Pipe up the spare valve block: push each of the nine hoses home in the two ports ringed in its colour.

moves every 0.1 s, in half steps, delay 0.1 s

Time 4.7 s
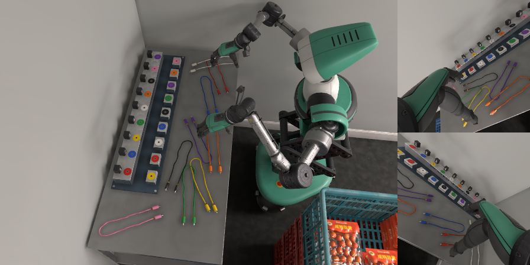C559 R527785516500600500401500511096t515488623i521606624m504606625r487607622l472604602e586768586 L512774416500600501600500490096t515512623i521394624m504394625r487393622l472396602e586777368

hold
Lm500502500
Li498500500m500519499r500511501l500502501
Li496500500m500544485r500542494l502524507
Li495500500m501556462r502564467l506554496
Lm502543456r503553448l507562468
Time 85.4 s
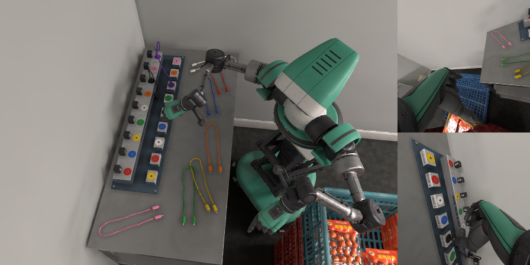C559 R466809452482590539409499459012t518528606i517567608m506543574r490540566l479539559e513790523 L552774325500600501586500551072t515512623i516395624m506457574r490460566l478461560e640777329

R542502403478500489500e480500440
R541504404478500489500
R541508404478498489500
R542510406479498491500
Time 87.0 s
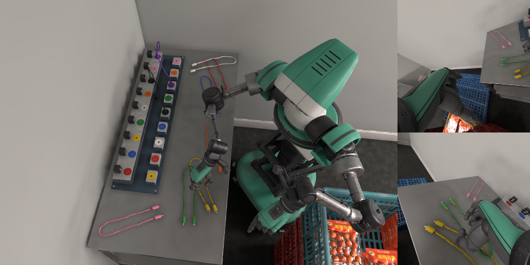C559 R499831373513596474410500456012t518528606i517567608m506544574r490540566l479539559e514810479 L552774325500600501586500551072t515512623i516395624m506457574r490460566l478461560e640777329

R520568454492500498500
R511556475
R504536491
hold
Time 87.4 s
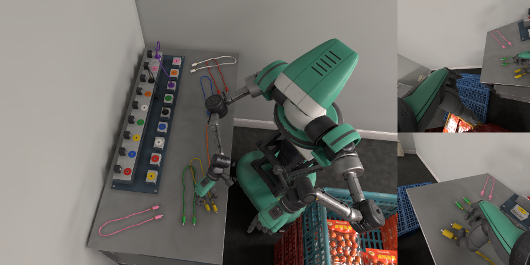C559 R503845364515594469410500456012t518528606i517567608m506544574r490540566l479539559e517815475 L552774324500600501586500551072t515512623i516395624m506457574r490460566l478461560e640777329

hold
hold
hold
R499508498
R496514497
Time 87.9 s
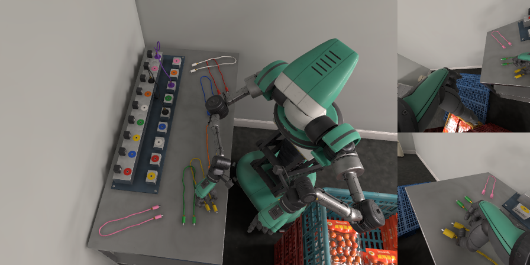C559 R503845364515594469410499456012t518528606i517567608m506543574r490540566l479539559e517816475 L552774324500600501586500551072t515512623i516395624m506457574r490460566l478461560e640777329

R496518497
R497518499
R497520499
R498518501
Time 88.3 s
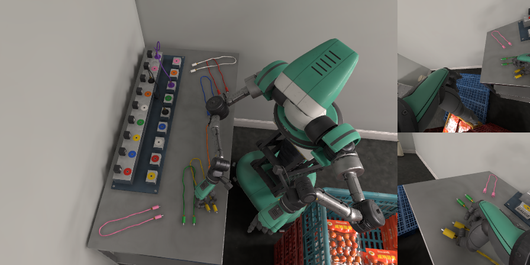C559 R502849364515594469410500456012t518528606i517567608m506543574r490540566l479539559e518817475 L552774324500600501586500551072t515512623i516395624m506457574r490460566l478461560e640777329

R500518500
R500518500
R500512500
hold
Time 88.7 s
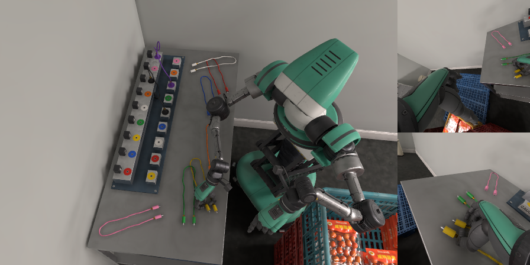C559 R502853364515594469410500456012t518528606i517567608m506543574r490540566l479539559e518819476 L552774325500600501586500551072t515512623i516395624m506457574r490460566l478461560e640777329

Rt500500501
Rt500504501i501495500
hold
Rt500504500i501495500
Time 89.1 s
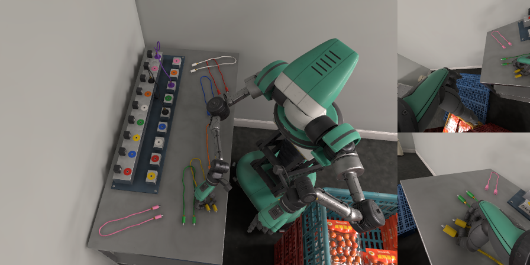C559 R502853364515594469410500456010t518529606i518564608m506543574r490540566l479539559e518819476 L552774325500600501586500551072t515512623i516395624m506457574r490460566l478461560e640777329

Ri500495500
R500502500i500495500
Rt499502500i500495500
Rt499500500i500499499
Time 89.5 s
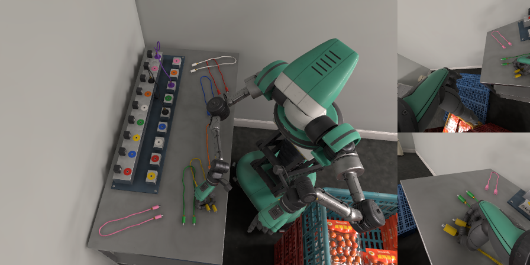C559 R502853364515594469410500456004t518532606i518559608m506543574r490540566l479539559e518819476 L552774325500600501586500551072t515512623i516395624m506457574r490460566l478461560e640777329

Rt500511495i502489494m500500498r500500499l500500499
Rt503522487i505479485m500500497r500500497l500500497
Rt504529480i507474479m500500497
Rm500500497r500500497
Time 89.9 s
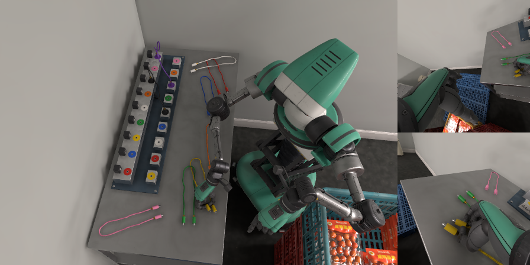C559 R502853364515594469410500456002t518534606i518557608m506544572r490540564l479539557e518819476 L552774325500600501586500551072t515512623i516395624m506457574r490460566l478461560e640777329

Rt503526483i506475481m500500497r500500497l501501498
Rt502522486i505478484m500500497l501501498
Rt501518489i504481487m500500497r500500497l501501498
Rt501515492i504484490m500500497r500500497l500500498
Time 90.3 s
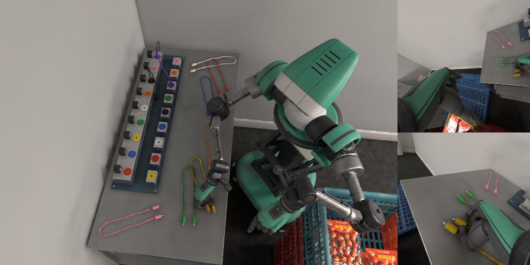C559 R502854364515594469410500456001t519535606i519558608m507544568r490540561l479540555e518819476 L552774325500600501586500551072t515512623i516395624m506457574r490460566l478461560e640777329

Rt501514492i503484491m500500497l500500498
R500496500t501517491i504482489m500500497r500501497l500500498
R495480503t502520489i505480487m500500497l500501498e492486502
R485464506500504500500t501519489i504480487
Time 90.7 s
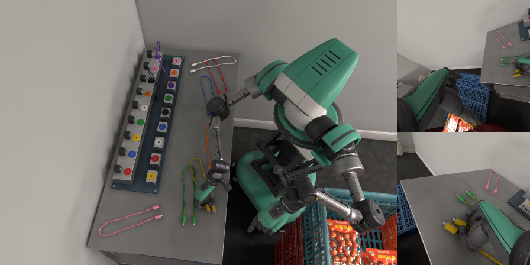C559 R502853364515594469410500456001t518534606i518557608m507544565r490540558l479540552e518818476 L552774325500600501586500551072t515512623i516395624m506457574r490460566l478461560e640777329

R473462513500516500500t501515492i503484490m500501498r500501498l500501498
R464468518500526500500t501514492i503485491l500501499
R457480522500532500500r499502499
R454492523500534500500m500501500
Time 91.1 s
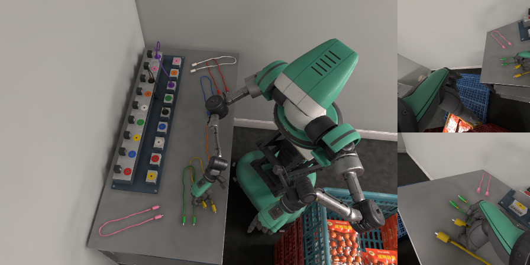C559 R494846367510594467404500472002t518534606i519557609m507545562r490542555l478542550e517815476 L552774325500600501586500551072t515512623i516395624m506457574r490460566l478461560e640777329

R454502523501536502500
R455510522501534502500
R462520519500528500500t501516491i503483489
R468530516500520500500t501515492i502485490
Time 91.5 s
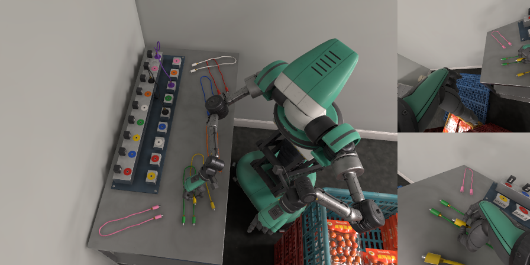C559 R486847372502594465400499493002t518534606i519557609m507545563r490543556l478542551e517816475 L552774325500600501586500551072t515512623i516395624m506457574r490460566l478461560e640777329

R480532509500512500500
R491528505t501510495i502489494e502504503
R497516502t500503499i500496499
Rt500499500i499500500
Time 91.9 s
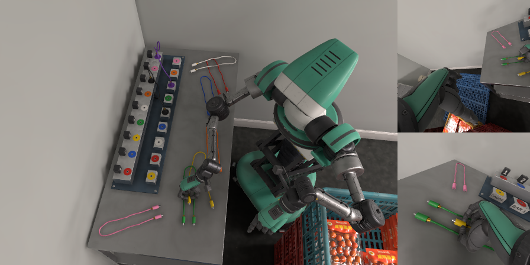C559 R482853373500594465400500501002t518534607i520557609m507545563r490543556l478542551e518817475 L552774324500600501586500551072t515512623i516395624m506457574r490460566l478461560e640777329

Rt500499500i499501500
Rt500498499i499502499
Rt500497500i499502499
Rt500493500i499508499m500499502r500499502l500499501
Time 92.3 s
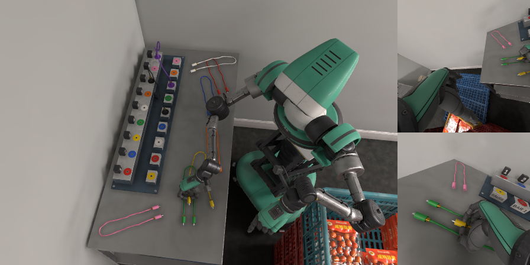C559 R481853373499594465400500501006t518531606i519560609m507545563r490543556l478542551e518817475 L552774324500600501586500551072t515512623i516395624m506457574r490460566l478461560e640777329

Rt499491501i498510499m500498506r500499504l500498504
Rt499495500i498510499m500498507r500498507l501497504
Ri499503500m500499507l501498505
Rt499501499i500498499m500500507r500499507l501499506
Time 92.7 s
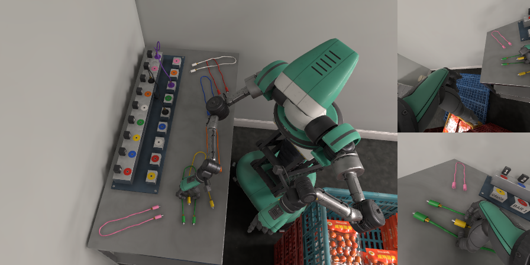C559 R482853373499594465400500501017t517524607i517570608m507543570r490540562l478539555e518817475 L552774325500600501586500551072t515512623i516395624m506457574r490460566l478461560e640777329

Rt500509497i501490497m500500503r500500503l501500503
R500496500t501517494i503483493m500501498r500501499l500501499
R500484500t502520492i503482491m500500497r500500497l501500497
R500470500t500495502i499506503m500500502r500500502l500500502
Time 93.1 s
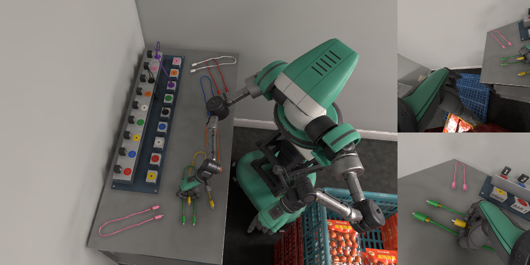C559 R481852373499594465400500501004t517533604i518560605m507544570r490541563l479540556e518816475 L552774325500600501586500551072t515512623i516395624m506457574r490460566l478461560e640777329

R500464500t500493502i499509503m500500502r500500502l500499503
R501468502t499491502i498510504m500500502r500500502l500500503
R503480501t499496501i499505501m500500502r500500501
R500492500i499500500
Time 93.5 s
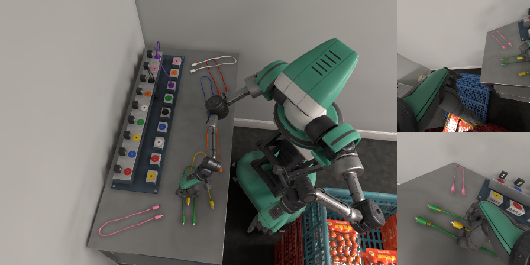C559 R482846373499594465400500501015t517526606i517569608m507543573r490541565l479539559e517814475 L552774325500600501586500551072t515512623i516395624m506457574r490460566l478461560e640777329

Rt500501500i500498499
hold
R501494497t500502500i500498500
R502474483t501506498i501495498m500500498r500500499l500500499
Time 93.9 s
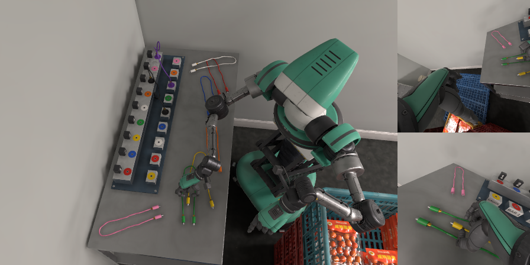C559 R482846373499594465400500501014t517526606i517567607m507543575r490540566l479539560e517814474 L552774325500600501586500551072t515512623i516395624m506457574r490460566l478461560e640777329

R502458462498498501500t500502500i500498500m499500500r500499500l501500500
R502456433496498500500t501506498i501493498m500500499r500500499l500500499
R505464410491498500500t501512495i502488495m500500497r500500497l501500498e527464421
R514480401488498500500t500498501i500502501m500501500r500500501l500500501e537468418
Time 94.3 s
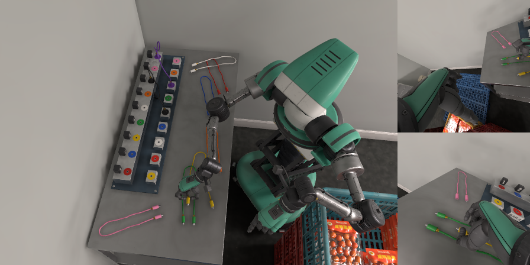C559 R482837360500593462400500499003t518534604i518560605m506543573r490540565l479539558e520808462 L552774325500600501586500551072t515512623i516395624m506457574r490460566l478461560e640777329

R521502410487498501500l500500501e536474432
R525536454485498502500m500500502r500500502e512502480
R523560496487498501500m500500501e494532522
R514562513491500500500e493538529
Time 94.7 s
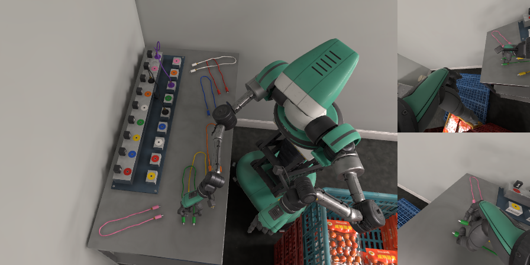C559 R487843349501589454400499498011t517529607i518566608m506544574r490540566l478539560e524808456 L552774324500600501586500551072t515512623i516395624m506457574r490460566l478461560e640777329

R505544509496500500500
R502522503
hold
hold
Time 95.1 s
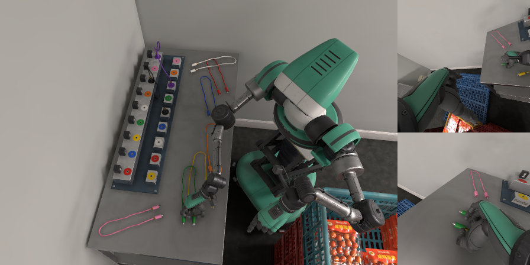C559 R488849350501588453400499498011t517528607i518566608m506544574r490540566l478539560e524811458 L552774324500600501586500551072t515512623i516395624m506457574r490460566l478461560e640777329

hold
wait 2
R503500501500502500500
R504504503500506500500
R504510503
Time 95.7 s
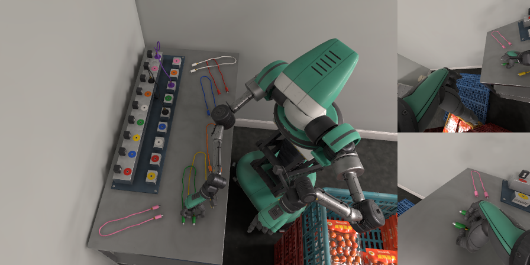C559 R488849350500588453400499499011t517528607i518566608m506544574r490540566l478539560e524812458 L552774324500600501586500551072t515512623i516395624m506457574r490460566l478461560e640777329

R503514501
R501516502
R501514502
R500508500
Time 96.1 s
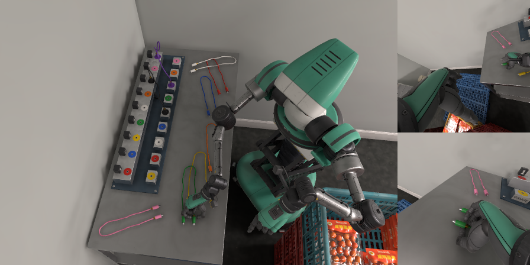C559 R488852350499588453400499500011t517528607i518566608m506544574r490540566l478539560e524813458 L552774324500600501586500551072t515512623i516395624m506457574r490460566l478461560e640777329

hold
hold
Rt500503500i500497500
Rt500505500i500495500
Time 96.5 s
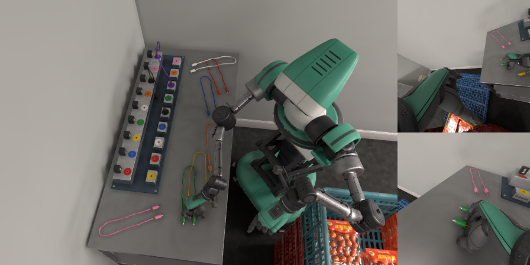C559 R488853350499588453400499500011t517528607i518566608m506544574r490540566l478539560e525813458 L552774324500600501586500551072t515512623i516395624m506457574r490460566l478461560e640777329

hold
Ri500495500
Ri501495500
Rt500501500i501495500
